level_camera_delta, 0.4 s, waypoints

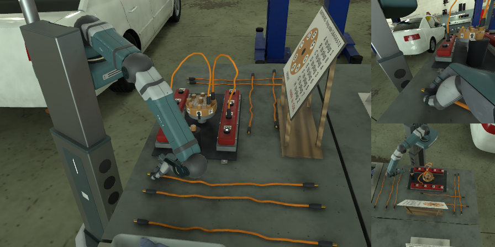R -167 794 901, -74 67 6, 14 7 99, 11, tips 15 28 124, 15 65 125, 7 44 75. Base. Camera 1660, -4 55 84, 100 7 0

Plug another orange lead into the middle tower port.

R500499501501500500493t500504500i501494500m500500499 B500500499
